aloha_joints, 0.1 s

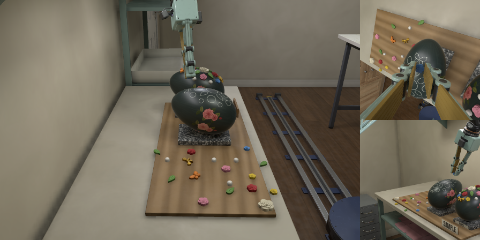R joints -1 50 62 25 76 -18, 974 159 1117, -11 41 -90, 17 -89 -43, 20. Torso joints 149. Base. Camera 965 1257 1446, 4 -90 -43, -100 -4 -1
[-0.020, 0.877, 1.082, 0.444, 1.318, -0.321, 0.11, 0.149, 0.000, 0.000, 0.000]

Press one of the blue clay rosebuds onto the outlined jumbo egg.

[0.009, 0.883, 1.109, 0.456, 1.312, -0.365, 0.09, 0.149, 0.000, 0.000, 0.000]
